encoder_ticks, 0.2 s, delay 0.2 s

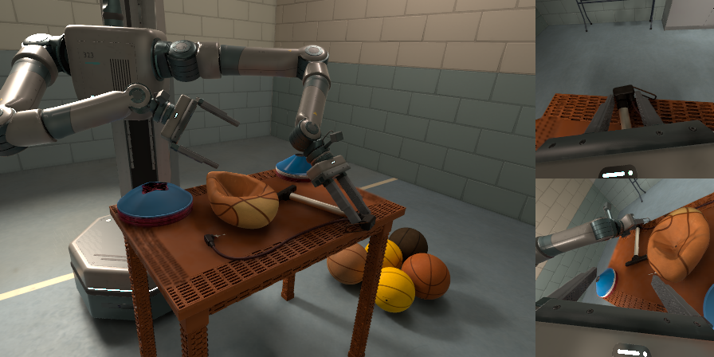R joints 64 -11 -84 107 -134 47 84, 326 417 774, -8 88 -46, 53 -35 -77, 128. L joints 53 96 -85 106 24 -50 -78, 472 790 642, 48 57 -67, 78 -62 3, 50. Torso joints 471. Camera 1219 564 1021, -93 -2 -36, -4 100 4
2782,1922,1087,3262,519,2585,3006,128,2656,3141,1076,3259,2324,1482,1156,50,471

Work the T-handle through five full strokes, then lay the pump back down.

2782,1921,1086,3260,520,2584,3005,128,2653,3136,1080,3251,2339,1474,1132,40,471
